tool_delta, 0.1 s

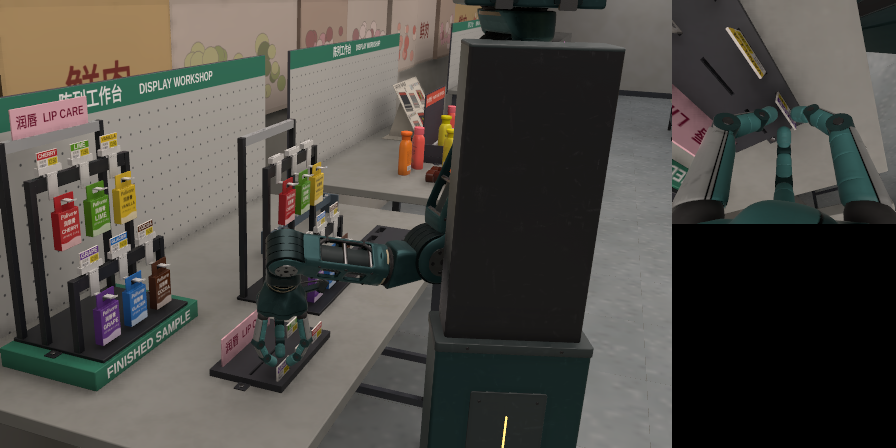R -83 647 1160, -1 100 1, 15 1 -99, 20, tips 0 -18 152, 16 9 152, -16 9 152. Base. Camera 700, 1 32 95, 100 -3 0

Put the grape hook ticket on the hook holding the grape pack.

R500500511499500499492t500505500i497498500m503498500 B500500500
